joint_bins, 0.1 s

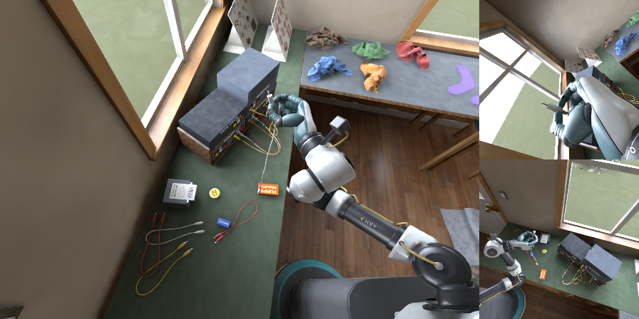R joints 49 46 116 -25 -105 121, 404 -563 644, 84 -53 -7, -54 -84 -9, 1, tips 18 35 106, 19 57 108, 6 45 64, -10 43 56, -22 42 51. Torso joints 366. Base. Camera 508 -182 1054, -5 -48 -88, -100 5 3

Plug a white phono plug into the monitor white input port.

128 128 128 128 128 128 0 128 128 128 128 128 128 128 128 128 128 128 128 128 128 128 128 121 115 129
